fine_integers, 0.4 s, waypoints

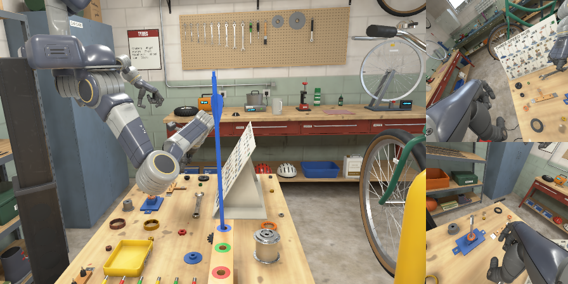R 334 -146 1000, -33 3 -95, 23 97 -5, 23, tips 16 21 107, 16 73 108, 6 44 74, -10 40 66, -22 39 60. L 393 178 1197, -5 -8 -100, -90 43 1, 26, tips 16 -18 108, 16 -74 107, 6 -43 74, -10 -40 66, -21 -39 59. Base. Camera -156 -1100 1393, 55 79 -26, 82 -58 -3
33372,-14648,99964,-3355,-27889,116,2275,1637,2064,10651,1639,7322,10809,648,4355,7420,-985,4036,6602,-2153,3889,5971,39319,17835,119709,16387,-25841,656,2610,1590,-1757,10814,1640,-7423,10727,630,-4312,7406,-992,-4001,6575,-2085,-3903,5910,0,0,0

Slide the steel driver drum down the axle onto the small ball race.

36793,-24285,104625,-7907,-27693,-1090,2282,1632,2059,10652,1623,7326,10802,649,4356,7430,-990,4052,6598,-2130,3881,5970,33364,9463,109277,10638,-27806,871,2768,1635,-1778,10665,1583,-7613,10737,630,-4412,7406,-992,-4001,6675,-2085,-3903,6010,-15,13,1
